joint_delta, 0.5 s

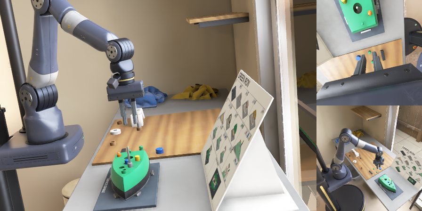R joints 34 29 89 0 62 56, 422 -242 947, 1 0 -100, -100 0 -1, 20. Torso joints 467. Base. Camera 591 -1496 1269, -6 97 -22, 99 3 -12

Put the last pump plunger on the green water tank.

R355425610502466644500 B500500500
